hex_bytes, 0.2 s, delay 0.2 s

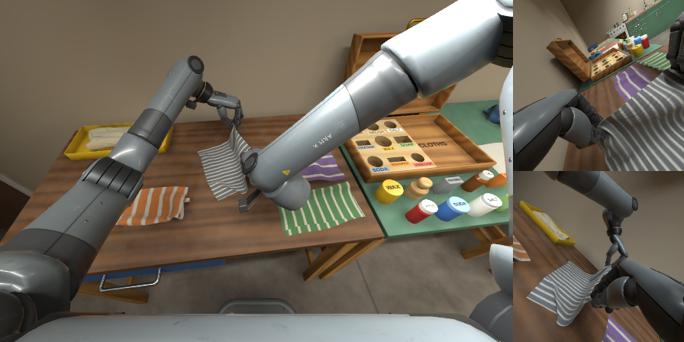R -23 464 358, -14 93 35, -38 -37 85, 0, tips 16 45 124, 24 56 126, 6 48 125, -13 47 121. L -77 454 560, 18 98 -7, -95 15 -28, 0, tips 14 -38 124, 24 -50 125, 6 -49 125, -13 -47 121. Base. Head 0 52. Camera 1415, 0 79 62, 100 0 0

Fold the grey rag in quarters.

84780D81581A8306D1FFE8008008008008008008008008008008008007F68897EB8527FA7F3FFF800800800800800800800800800800800800800800800800800
